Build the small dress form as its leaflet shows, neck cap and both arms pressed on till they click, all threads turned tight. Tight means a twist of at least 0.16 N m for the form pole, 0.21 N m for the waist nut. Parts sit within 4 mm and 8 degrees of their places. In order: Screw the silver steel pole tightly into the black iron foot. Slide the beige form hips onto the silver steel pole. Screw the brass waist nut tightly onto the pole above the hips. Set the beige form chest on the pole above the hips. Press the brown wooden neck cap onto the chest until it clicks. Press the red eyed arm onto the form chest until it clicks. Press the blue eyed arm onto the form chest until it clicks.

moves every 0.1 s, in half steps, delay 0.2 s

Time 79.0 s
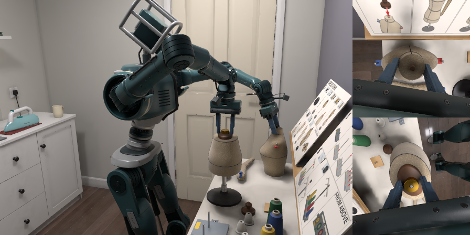C515 R540589521500600500406500534040e496510467 L610608579530593481447500415054e557544654

R499504502502384501500
R499504502501382503500
R499504502501382503500e507524490
R499504502501382503500
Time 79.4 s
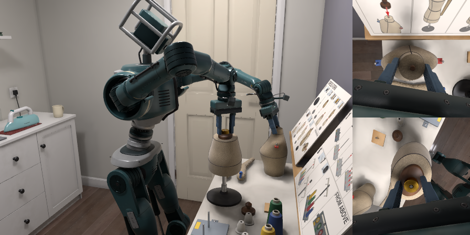C515 R540589521501600499407500462040e497515464 L610608579530593481447500415054e557544654

R498504504504382502500
R499504502502384501500
R498504499501384503500e505518496
R498504499501382503500
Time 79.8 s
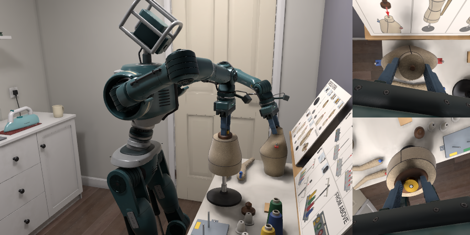C515 R540589521500600499467499406040e498521461 L610608579530593481447500415054e557544654

R500504500501384503500
R500504500502384501500
R500504500502384501500
R501504503502384501500e503518495
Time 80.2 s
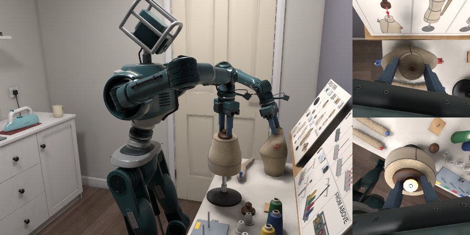C515 R540589521500600499548499413040e499525460 L610608579530593481447500415054e557544654

R503504504504384502500
R501504503504384502500
R501504503502384501500
R499504502502382501500e502514496
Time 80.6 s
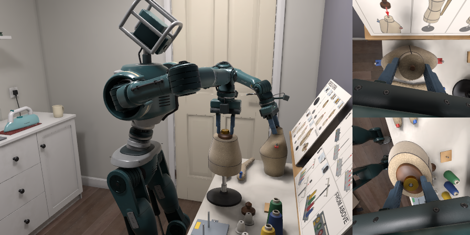C515 R540589521500600499597500477040e500529459 L610608579530593481447500415054e557544654

R498504504504384502500
R498504504503382504500
R499504502501382503500
R499504502502382501500e503512499
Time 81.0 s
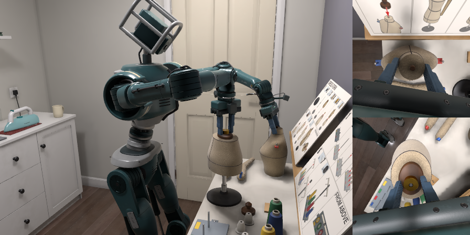C515 R540589521501600499582500557040e500533458 L610608579530593481447500415054e557544654

R499504502502384501500
R497502501501384503500
R500502500502392501483
R502502501502434501500
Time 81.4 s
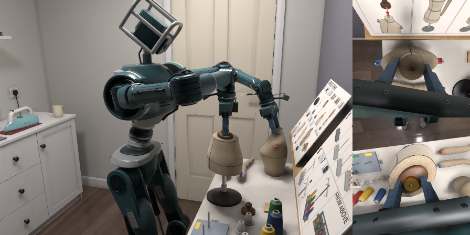C515 R540589521501600500512500599040e501536458 L610608579530593481447500415054e557544654

R501504503500488500500
R501504503500548500500e499490502
R500504500500592500500
R500504500499612502500
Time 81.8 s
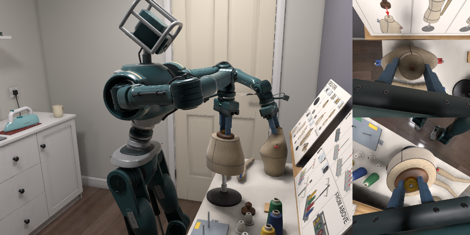C515 R540589521500600500465500594028e501538458 L610608579530593481447500415054e557544654

R500504500497616501494
R501504498497618501500e500484504
R501504498498620499500
R501504498497620501500
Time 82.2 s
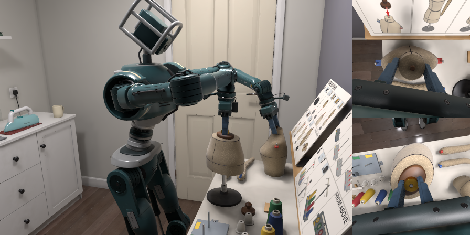C515 R540589521500600500535500594028e501535458 L610608579530593481447500415054e557544654

R501504498497620501500
R501504498497620501500e499478506
R501504498497620501500
R501504498497618501500
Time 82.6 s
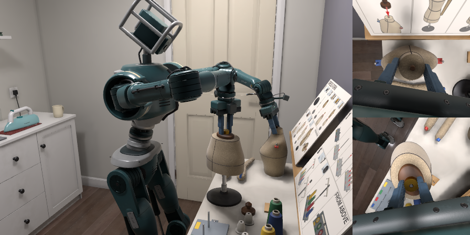C515 R540589521500600500593500536027e500533458 L610608579530593481447500415054e557544654

R501504498497618501500
R501504498497620501500e499482506
R499504497497618501500
R499504497497618501500e498478508
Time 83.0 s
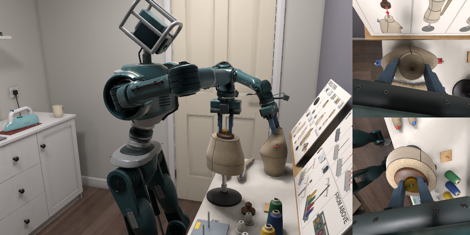C515 R540589521501600500589499455027e500529459 L610608579530593481447500415054e557544654

R499504497499620502500
R499504497497620501500
R498506499497620501500e497476510
R499506497497620501500
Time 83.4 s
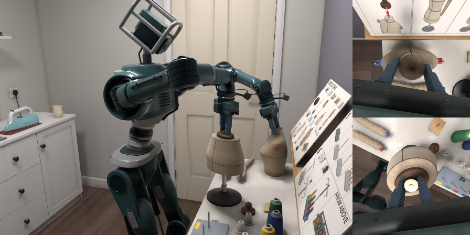C515 R540589521500600500527500404027e499524460 L610608579530593481447500415054e557544654

R499506497497620501500
R499506497497620501500
R498506499496620503500e499472515
R499506497496620503500
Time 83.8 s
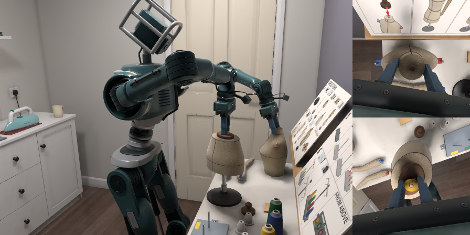C515 R540589521500600500446500416027e498520462 L610608579530593481447500415054e557544654

R499506497496614503500
R501506498499588502500
R501506498499562502500
R501506498499546502500
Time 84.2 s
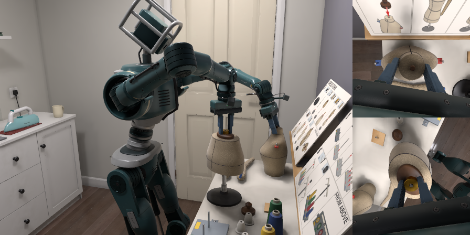C515 R540589521501600500402501482027e497515464 L610608579530593481447500415054e557544654

R499506497499542502500
R499506497499540502500
R501506498499538502500
R501506498499526502500
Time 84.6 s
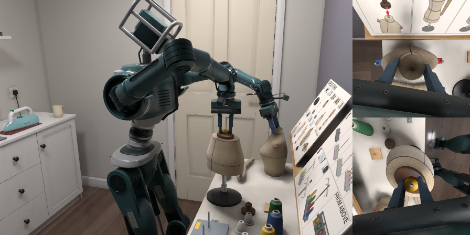C515 R540589521501600500402501519027e496512465 L610608579530593481447500415054e557544654

hold
hold
R501500498500500500500
hold
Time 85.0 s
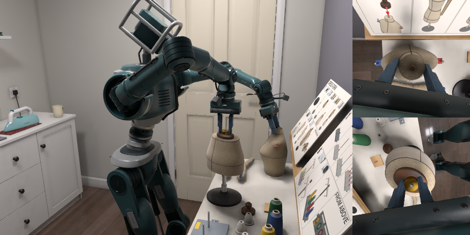C515 R540589522501600500407501536027e496511466 L610608579530593481447500415054e557544654

hold
hold
R501504498499498502513
R501506498499488502500
R501506498499450502500
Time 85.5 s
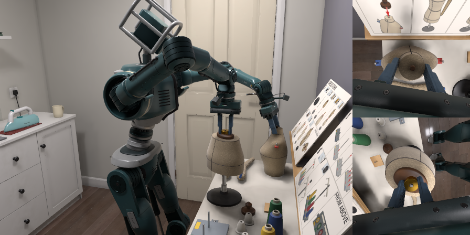C515 R540589521501600500406501535027e496511466 L610608579530593481447500415054e557544654

R503506499501410503500
R502506501501388503500
R499506502502382501500
R498506504504380502500
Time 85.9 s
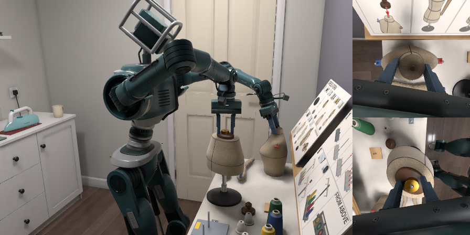C515 R540589521500600499400500502040e497514465 L610608579530593481447500415054e557544654

R498506504503380504500e507524492
R498506504501380503500
R498506504501380503500
R496506503501382503500
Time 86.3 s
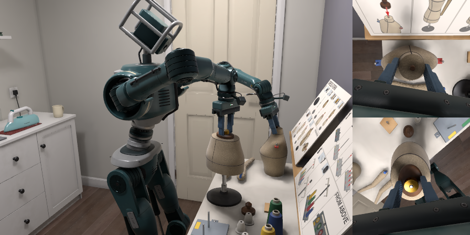C515 R540589521500600500432500427040e498519462 L610608579530593481447500415054e557544654

R496506500501380503500
R495506502501380503500e504520493
R497506501501380503500
R497506501501380503500
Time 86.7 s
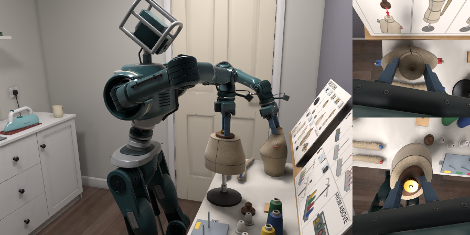C515 R540589521501600499511499401040e499524460 L610608579530593481447500415054e557544654

R498506499501382503500
R498506499502382501500e502514496
R497506501502382501500
R497506501501382503500
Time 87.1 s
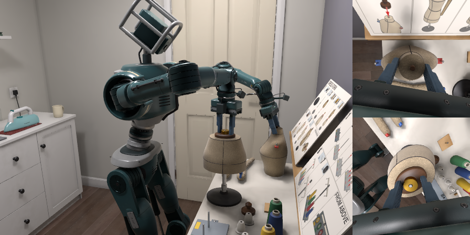C515 R540589521501600499582499443040e500529459 L610608579530593481447500415054e557544654

R497506501501380503500
R497506501501382503500
R497506501501382503500
R498506499501384503500e503512499
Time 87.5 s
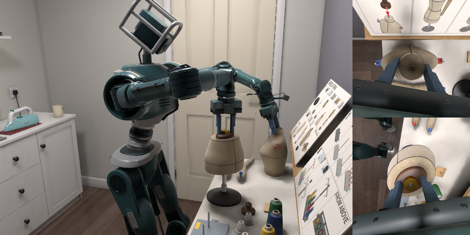C515 R540589521501600500597499524040e500532458 L610608579530593481447500415054e557544654

R498506499501390503483
R498506499499432502500
R500506500499486502500
R499506502499548502500
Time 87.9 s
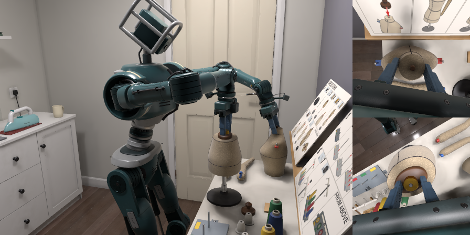C515 R540589521501600500548500588036e500535458 L610608579530593481447500415054e557544654

R500506500499596502500
R500506500499618502494
R500506500499622502500e498482504
R500506500497622501500
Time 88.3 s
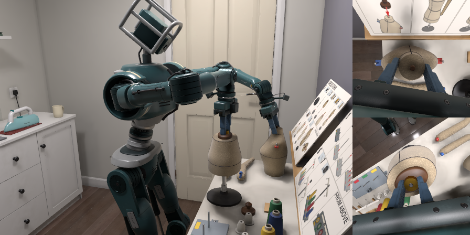C515 R540589521501600500567500574027e500534458 L610608579530593481447500415054e557544654

R500506500497622501500
R500506500499622502500
R500506500499622502500e499480506
R500506500499622502500
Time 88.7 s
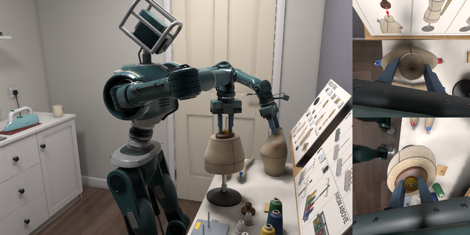C515 R540589521501600500600499497027e500531458 L610608579530593481447500415054e557544654

R500506500499618502500
R500506500499594502500
R500506500499568502500
R500506500499554502500
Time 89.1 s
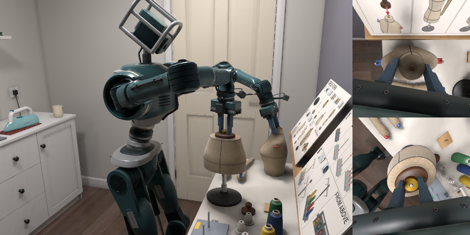C515 R540589521501600500564499423027e499527459 L610608579530593481447500415054e557544654

R500506500499552502500
R501506498499550502500
R501506498499550502500e501488507
R501506498497552501500
